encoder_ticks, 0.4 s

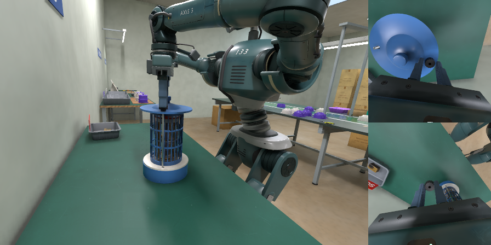R joints 110 48 -87 121 -69 98 -160, 351 -162 298, 0 0 -100, -83 56 0, 23. L joints 104 38 -92 106 103 -94 48, 427 132 255, 0 0 -100, 35 94 0, 31. Torso joints 404. Base. Camera 552 623 320, -35 -91 -24, -94 35 4
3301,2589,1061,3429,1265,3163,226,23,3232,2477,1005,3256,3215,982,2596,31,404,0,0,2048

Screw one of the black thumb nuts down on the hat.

3303,2589,1062,3427,1267,3164,226,1,3266,2476,963,3254,3237,1007,3142,31,403,0,0,2048
